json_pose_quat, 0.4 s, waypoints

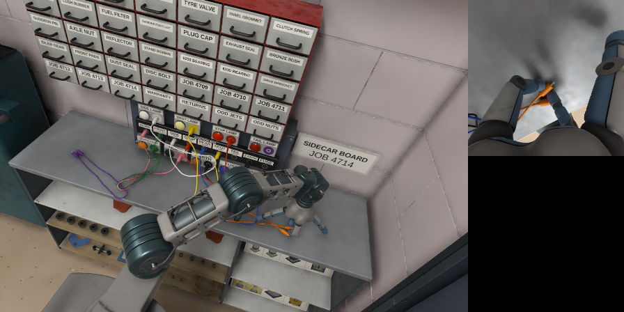R 590 -382 717, 0 -1 -100, -99 -17 0, 12, tips 0 -15 157, 124 0 138, 0 16 157, -124 0 138. Base. Camera -83 -232 1644, 70 12 -70, 30 -94 14
{"arm": {"position": [0.590, -0.382, 0.717], "rotation": [0.002, 0.765, -0.644, 0.003], "gripper": 0.012, "thumb": [0.000, -0.015, 0.157], "index": [0.124, 0.000, 0.138], "middle": [0.000, 0.016, 0.157], "ring": [-0.124, 0.000, 0.138]}, "base": [0.000, 0.000, 0.000]}

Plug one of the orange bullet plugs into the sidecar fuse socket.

{"arm": {"position": [0.589, -0.382, 0.712], "rotation": [0.002, 0.765, -0.645, 0.000], "gripper": 0.000, "thumb": [0.000, -0.008, 0.154], "index": [0.120, 0.000, 0.141], "middle": [0.000, 0.006, 0.152], "ring": [-0.120, 0.000, 0.142]}}
